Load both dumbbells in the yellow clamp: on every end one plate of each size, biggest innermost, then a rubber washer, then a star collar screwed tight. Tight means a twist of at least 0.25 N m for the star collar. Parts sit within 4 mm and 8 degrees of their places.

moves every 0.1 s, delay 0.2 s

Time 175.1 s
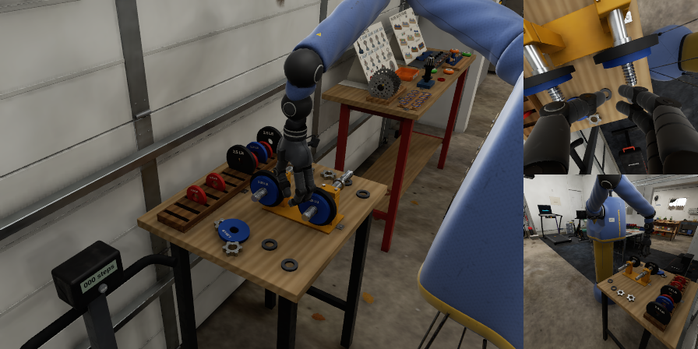C530 R513667512500600500547500412021t500479675i515522677m485521677e582533572

R444508530501532501500t500506498i500496499m500494499
R444508531501530501500t500498501i500501501m500501501
R445510531501528501500m500503501
R445511532501527501500e488521497
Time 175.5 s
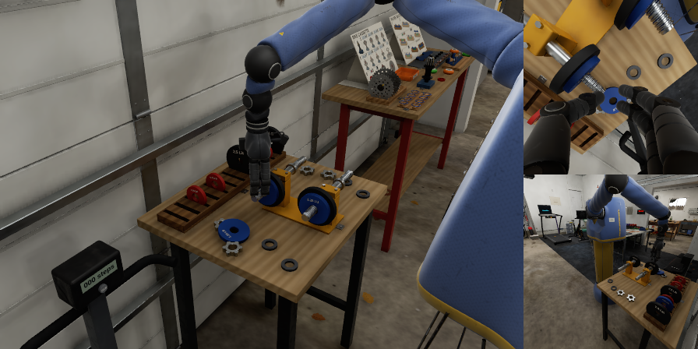C530 R493669524501600499508499400018t500480675i515521677m485520677e575538570

R445511531502526501500
R444511531502524501500
R446512530501521501500
R452511528501517501500
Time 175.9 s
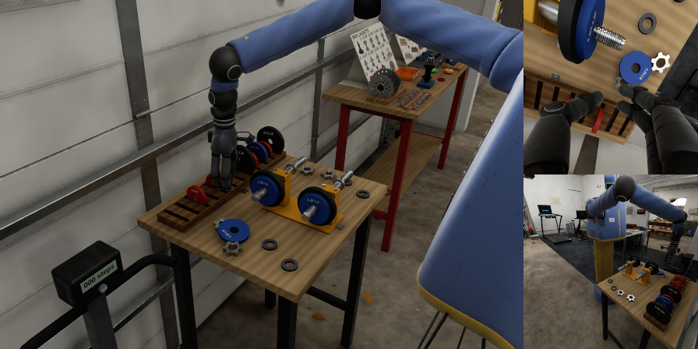C530 R467673539501600499465500406024t500476677i515523678m485522678e560550561

R461510523502512501500
R474510515502507501500e492514494
R486509508e501507502
R495507502
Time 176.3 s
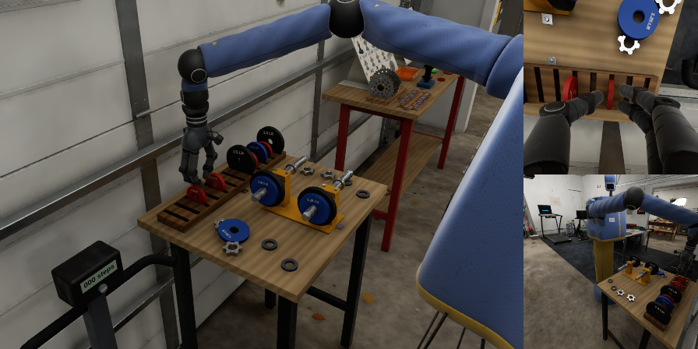C530 R449677550501600499445500417024t500476677i515523678m485523678e549559551

R499505500
R499502499501500501500
hold
R499501498
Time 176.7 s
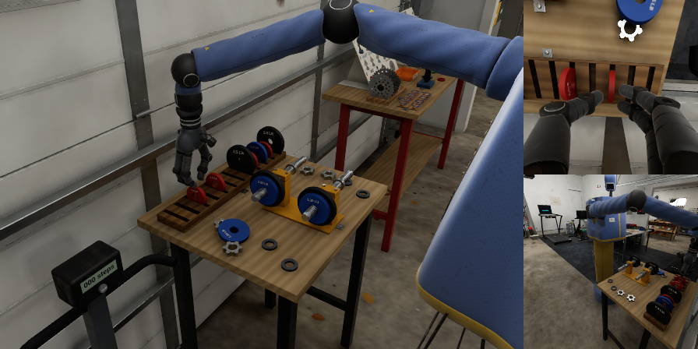C530 R447680552501600500444500417024t500476677i515523678m485523678e548559550

hold
hold
hold
R500507499
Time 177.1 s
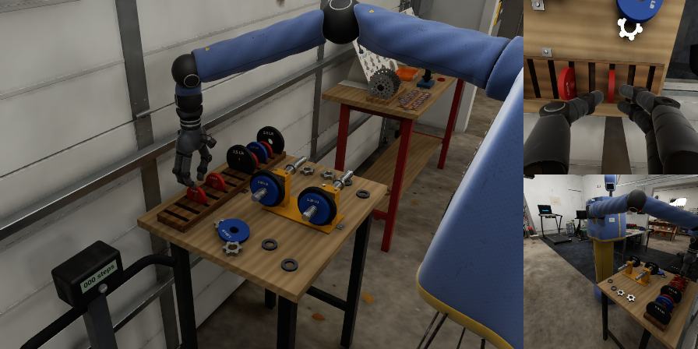C530 R447680552500600500444500417024t500476677i515523678m485523678e548560550

R500515498
R500518498
R500514498t500504500i500496500m500496500
R500509498t500505500i500495500m500495500
R500505498t500505500i500495500m500495500
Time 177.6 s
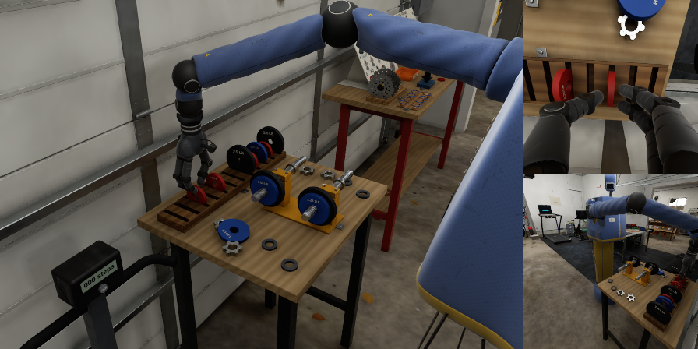C530 R447685552500600500444500417024t500476677i515523678m485523678e547563550

R500502499t500505500i500495500m500495500
Rt500505500i500495500m500495500
Rt500505500i500495500m500495500
Rt500501500i500494500m500499500
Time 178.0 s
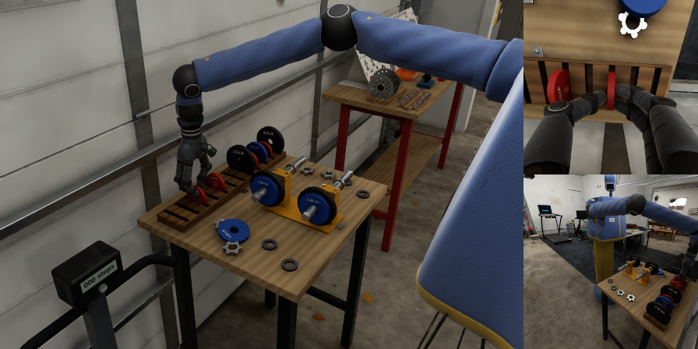C530 R447687552500600500444500417012t500482677i515517678m485517678e547564550

Rt500505498i500496498m500496498
Rt500513494i500491496m500490496
Rt500520490i500486493m500485493
Rt500521490i500485493m500484493
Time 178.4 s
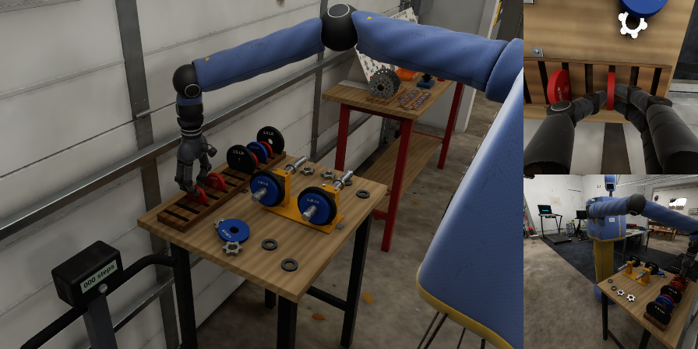C530 R447687552500600500444500417007t500484677i515514678m485515678e547564550

R500498499i500484493m500484493
R500488499
R500477498
R502474497
R507479493
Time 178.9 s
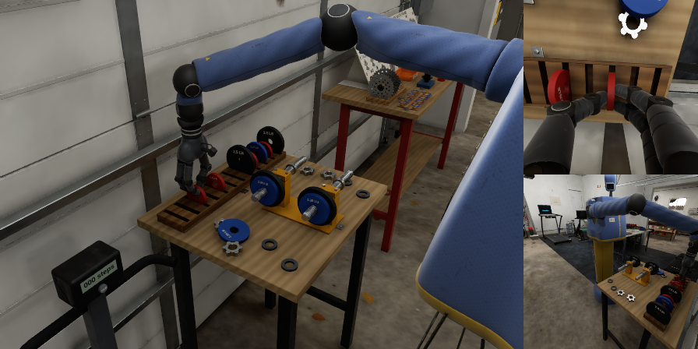C530 R447684552500600500444500417006t500485676i515514678m485514678e548562551

R519485485
R531490476e532486532
R544491467e540485538
R551491460e542487538
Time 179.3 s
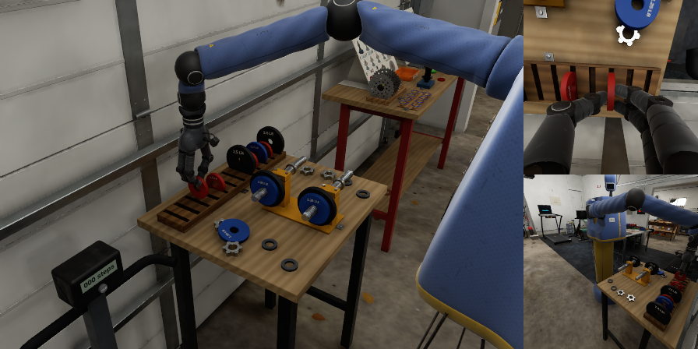C530 R450677549500600500444500417006t500485676i515514678m485514678e551557554

R555492457e543491537
R555493458e540493533
R550493463e537494529
R543494470e533496525
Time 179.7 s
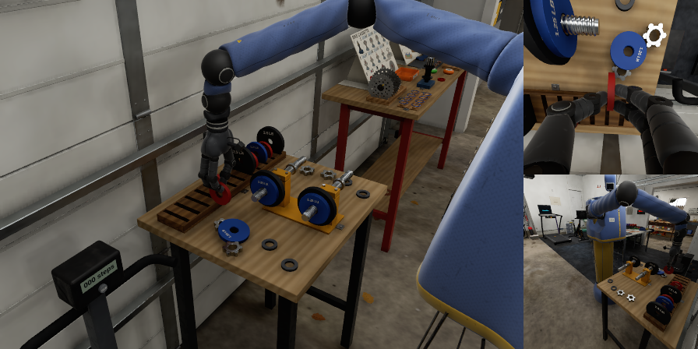C530 R470674534499600501444500417006t500485676i515514678m485514678e564551565

R531497482e529499522
R519499493e525500519
R508500500
R503500501
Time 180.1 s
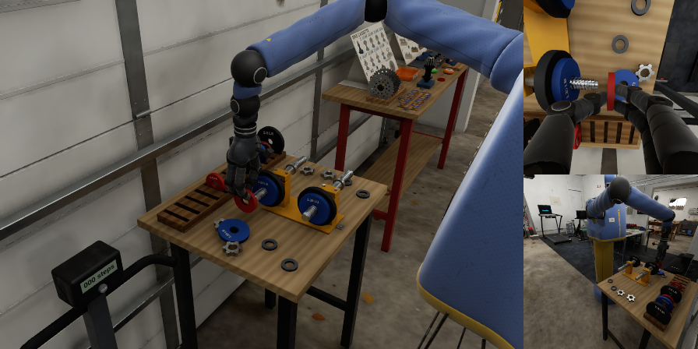C530 R489671522499600501444500417006t500485676i515514678m485514678e573549571

hold
hold
hold
hold
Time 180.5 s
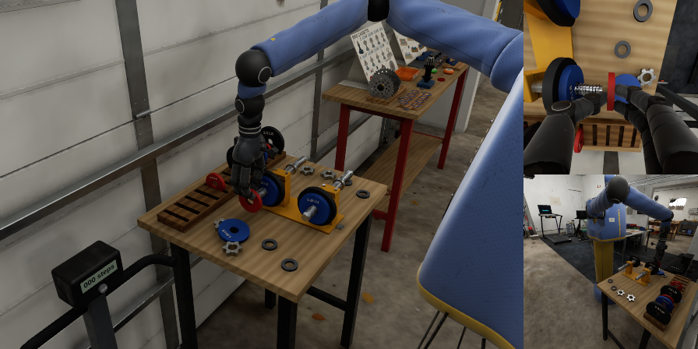C530 R490671523500600500444500417006t500485676i515514678m485514678e574549572

hold
R504500504
R508501510
R509501512
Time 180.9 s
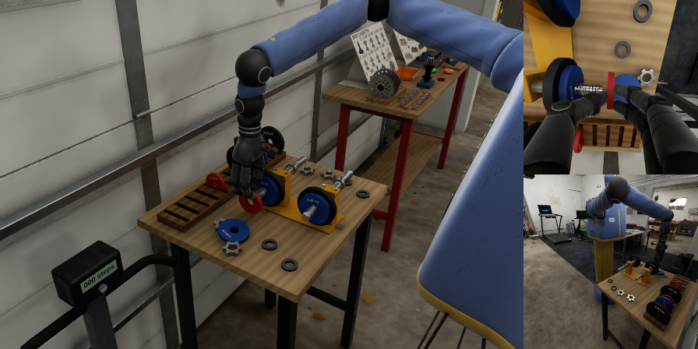C530 R490671523500600500444500417006t500485676i515514678m485514678e574549572

R508501511t500515493i500488495m500488495
R506501508t500505498i500496499m500496499
Rt500499500i500500501m500500501
R501502501t500497500i500502500m500502500
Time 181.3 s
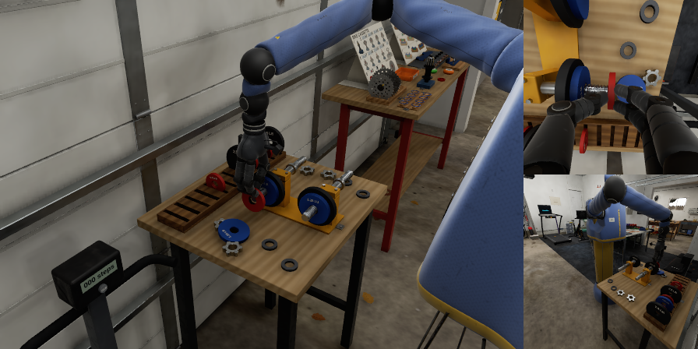C530 R494671527500600500444500417006t500486676i515514678m485515677e579549575

Rt500496500i500503500m500503500
R500502499500500500500t500496500i500503499m500503499
hold
R500499499
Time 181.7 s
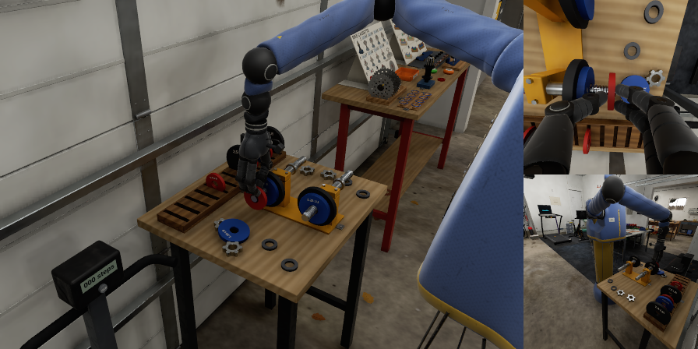C530 R494672528500600500444500417012t500483676i515517678m485517678e579549576

R500491499t500497500e518493510
R499482500t500493500i500504500m500503500e519480507
R494481504t500495500m500504500e516481505
R487486509e514489506
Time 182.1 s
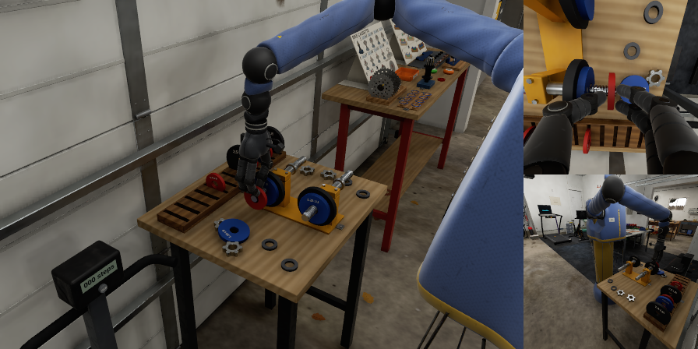C530 R494669528500600500444500417017t500480676i515519678m485519677e580545575

R474493521i500502500e507498504
R462498533e501504502
R457508543e497511501
R459516549e495515501
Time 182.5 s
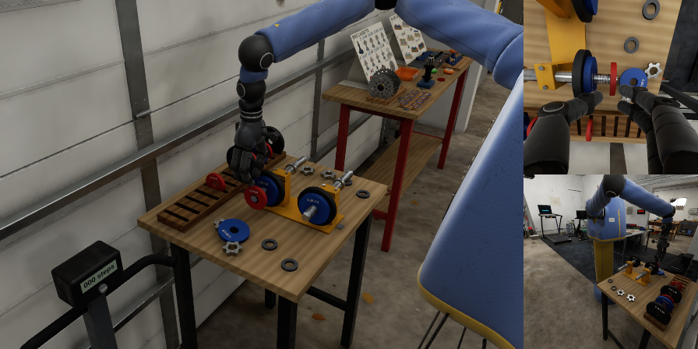C530 R487664535500600500444500417024t500476676i515523678m485523678e576542572

R462523552
R464523552
R468523547
R472519541
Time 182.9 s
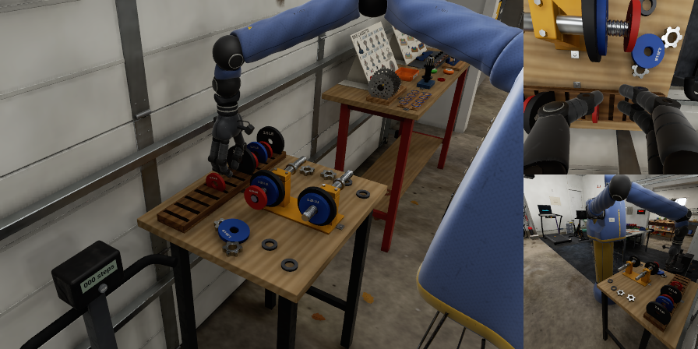C530 R470671556501600499444499417025t500476676i515523678m485523678e567549567

R481516526e495515499
R489512514
R496508504
R499505501
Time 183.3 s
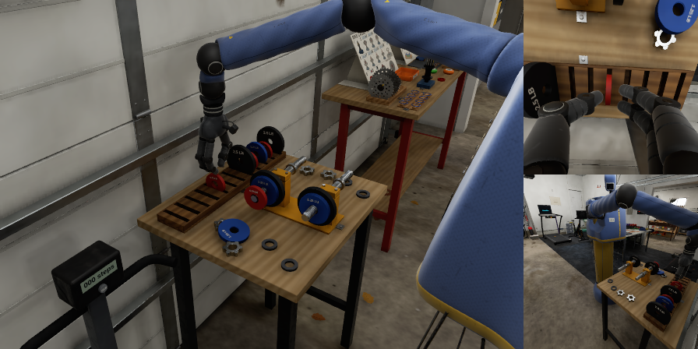C530 R461678571501600499444499417025t500476676i515523678m485523678e561555563

hold
hold
R500501498
hold
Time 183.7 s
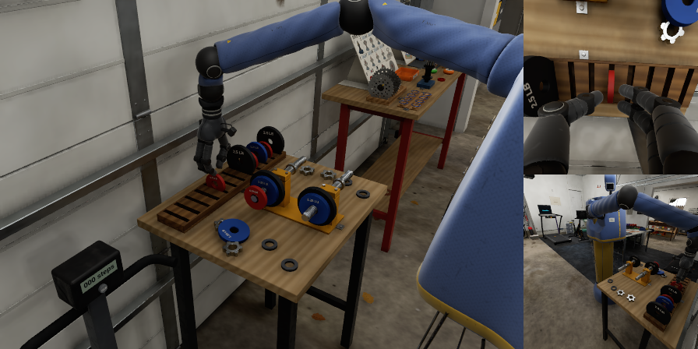C530 R460680572500600500444500417025t500476676i515523678m485523678e561556563

hold
hold
R500507499
R500514499
R501516499
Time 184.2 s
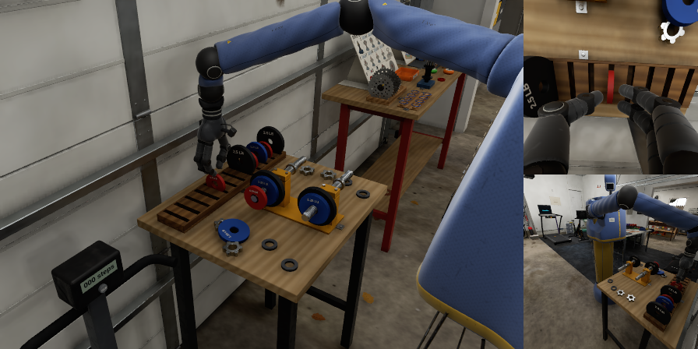C530 R460680571500600500444500417025t500476676i515523678m485523678e561556563

R500513499t500503500i500496500m500497500
R500509498
R500505498t500503500i500496500m500496500
Rt500503500i500495500m500496500
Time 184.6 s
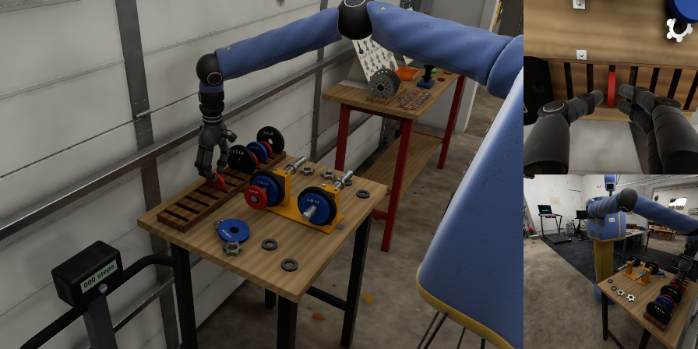C530 R460686572500600500444500417024t500476676i515522678m485523677e560560563

Rt500503500
Rt500503500i500495500m500496500
Rt500503501i500495500m500496501
Rt500503501i500495500
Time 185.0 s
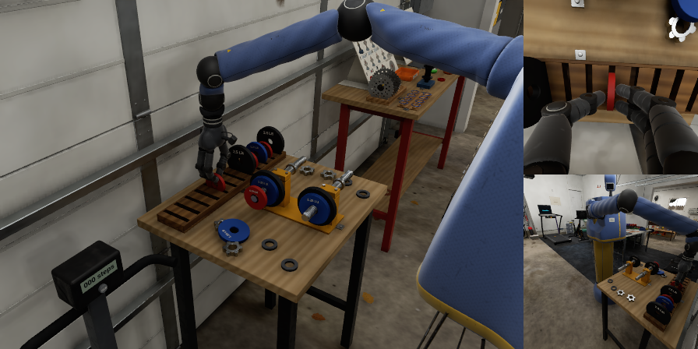C530 R460687571500600500444500417015t500480676i515517678m485518678e560561563

Rt500504500i500499500m500496500
Rt500499500i500501500m500494500
R500501499t500504499i500496499m500497499
Rt500512495i500489496m500491496
